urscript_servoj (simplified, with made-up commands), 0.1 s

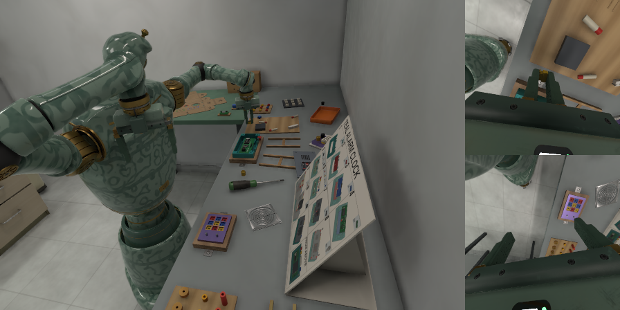R joints 147 49 -91 127 -90 120 -86, 346 -182 1082, -1 0 -100, 82 57 -1, 110. L joints 93 103 -81 124 123 -106 -11, 349 477 871, 0 2 -100, 92 40 0, 14. Torso joints 205. Base. Camera 820 -619 1404, -41 75 -51, 91 40 -12
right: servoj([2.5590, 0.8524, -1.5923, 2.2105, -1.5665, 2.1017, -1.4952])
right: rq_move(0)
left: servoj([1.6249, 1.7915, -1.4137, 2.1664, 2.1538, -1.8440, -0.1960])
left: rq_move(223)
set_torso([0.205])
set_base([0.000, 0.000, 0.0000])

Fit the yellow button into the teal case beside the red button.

left: servoj([1.6107, 1.6526, -1.3285, 2.1819, 2.2212, -1.9441, -0.0566])
left: rq_move(234)
set_base([0.000, 0.000, 0.0003])
